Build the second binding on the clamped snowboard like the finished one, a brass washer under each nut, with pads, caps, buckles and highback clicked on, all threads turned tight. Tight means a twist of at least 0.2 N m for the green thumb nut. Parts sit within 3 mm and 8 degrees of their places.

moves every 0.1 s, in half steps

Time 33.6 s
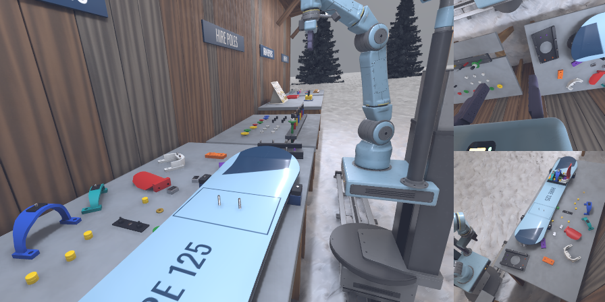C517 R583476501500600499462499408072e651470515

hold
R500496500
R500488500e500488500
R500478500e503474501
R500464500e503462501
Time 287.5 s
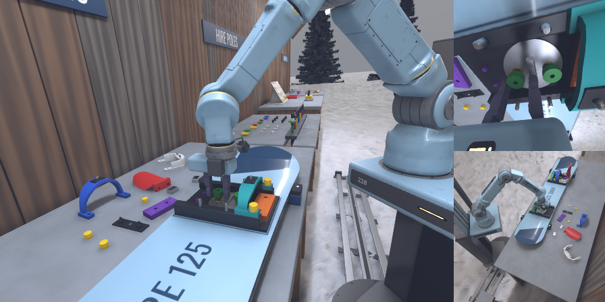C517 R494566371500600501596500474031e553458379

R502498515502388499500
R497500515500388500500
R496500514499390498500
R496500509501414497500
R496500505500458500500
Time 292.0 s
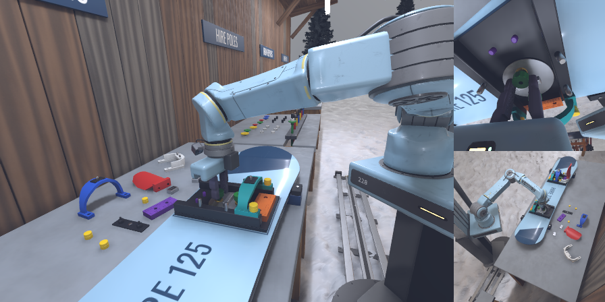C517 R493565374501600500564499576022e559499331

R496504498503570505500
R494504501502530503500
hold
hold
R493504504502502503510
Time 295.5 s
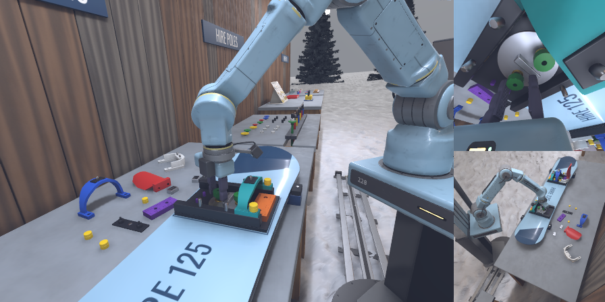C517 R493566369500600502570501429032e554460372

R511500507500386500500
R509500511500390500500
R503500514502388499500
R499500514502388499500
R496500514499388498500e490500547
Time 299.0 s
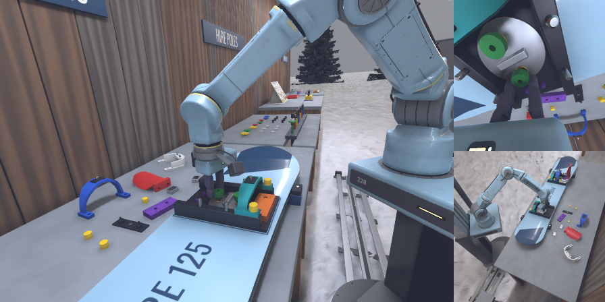C517 R487566373499600503431502427022e554469358

R508504486496616498500
R505504485495616498500
R505504484496616500500
R505504484494614501500
R502504483495614503500
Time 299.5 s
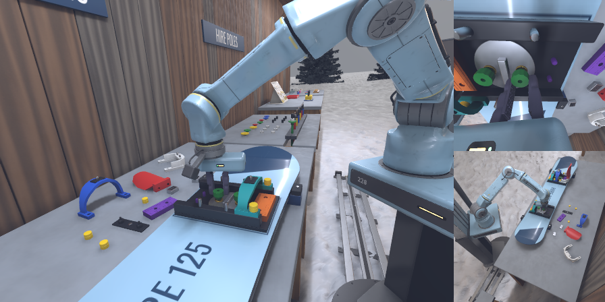C517 R488566376501600503403501524022e555477349

R502504483496614505500e509542456
R499504482496614505500e511546455
R497504483497614506500
R497504483497616506500
R496504484498614508500
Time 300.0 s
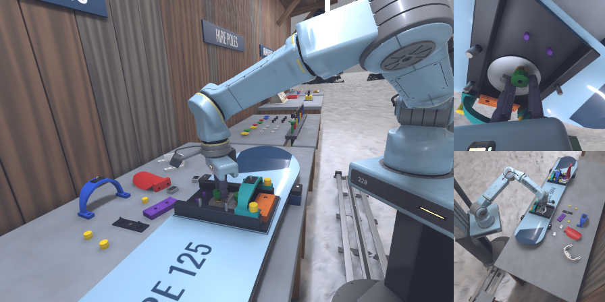C517 R491566376502600502472499596022e557488339

R494504485499616507500
R493504488499610507500
R490504490501584506500
R487502494501556506500e505538481
R488502495501544506500e503534485
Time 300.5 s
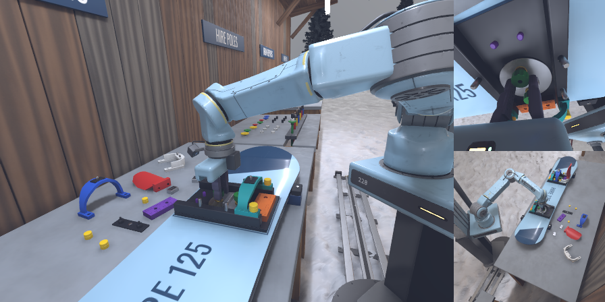C517 R493566374501600501547499588022e559498332

R487502498501542506500
R487502498500540504500
R488502500502538503500
R488502502502524503500
R488502502
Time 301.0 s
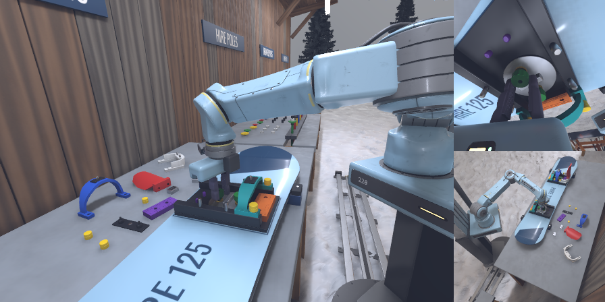C517 R494566373501600501570499572022e560502330

hold
hold
R487502505502502503510
R487502505502502503509
hold
R494502497500500504500
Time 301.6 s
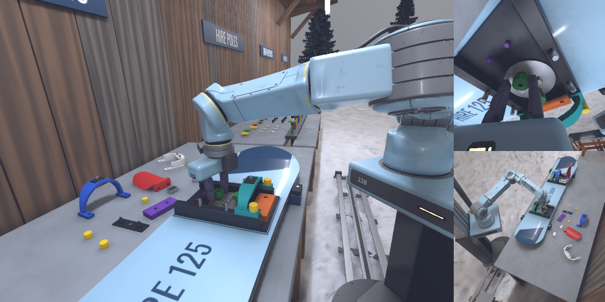C517 R493566374501600501571498571032e559503330

R497502495499496503500
R502502496499490503500
R502502496500470500500
R497502499500436500500
R489500504500410500500
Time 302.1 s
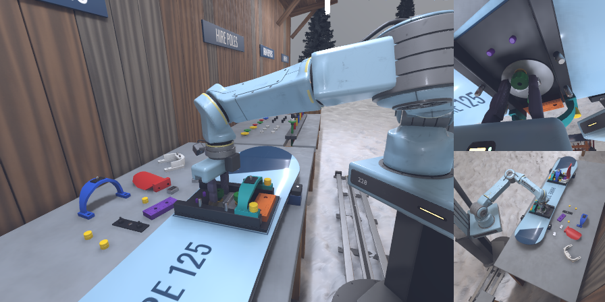C517 R493566374500600502551499586032e560499331

R483500503500394500500
R482498496500390500500e491456528
R482498492499384498500e490456531
R486500487499384498500e491456533
R487500485497386499500
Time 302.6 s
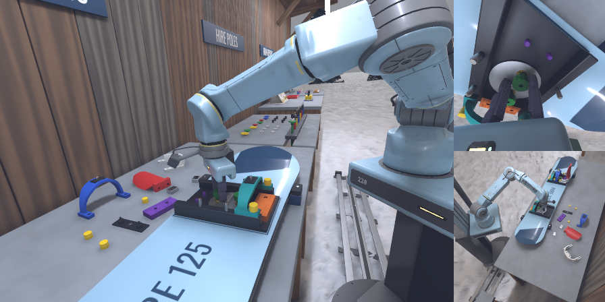C517 R489566375500600501453499588032e557487339

R489500481499388498500
R492500477499384498500
R495500480499410498500
R499500487498454501500
hold
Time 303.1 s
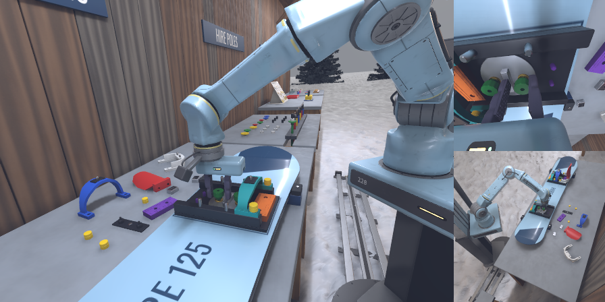C517 R487566372500600501403500525032e555478347

hold
R510500497502502499500
R516500496502502499468
hold
R516500496
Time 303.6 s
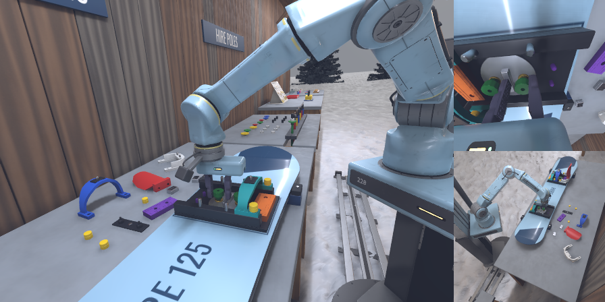C517 R487566372500600501403500525024e556478346

hold
hold
hold
R516500496501504497500
R515500498501518497500
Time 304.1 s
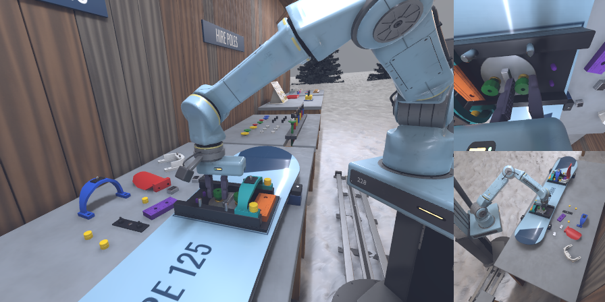C517 R487566372500600501403499525022e556478346

R516500500499534498500
R518500499499540498500
R518500499499542498500
R521500500499542498500e509516479
R521500500499542498500
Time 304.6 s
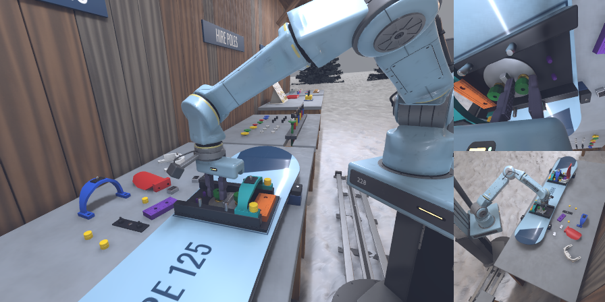C517 R487566373500600501417499555022e556482343

R522500499499542498500
R522500499499540498500
R524500498499540498500
R524500498501542497500
R525500495501540497500
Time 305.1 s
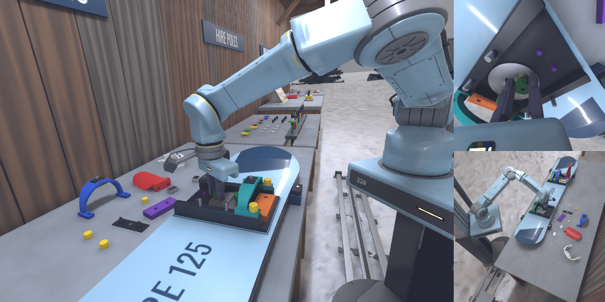C517 R487566374499600501443499582022e557486340

R527500494501540497500
R527500494499540498500
R527500494499536498500
R526500492500524496500
hold
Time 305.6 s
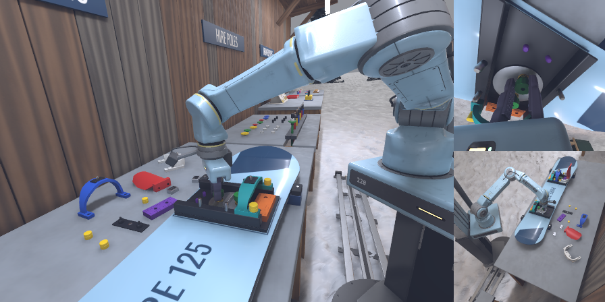C517 R488566375498600501471498596022e557489338

hold
R526500490500516496500
R527500491500532496500
R529500490500536496500
R528500489498536497500
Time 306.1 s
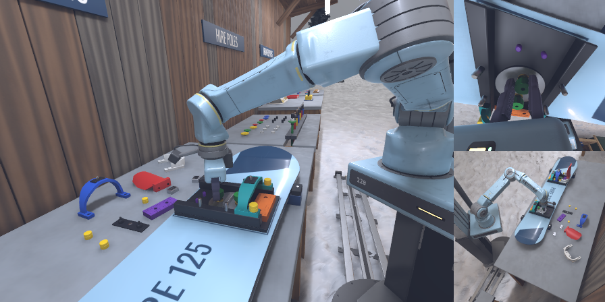C517 R488566375498600502491498600022e558491336

R528500489497538495500e511520480
R529500486499538494500e510520481
R529500486499538494500e510512485
R528500484497536495500e512512484
R525500483497522495500
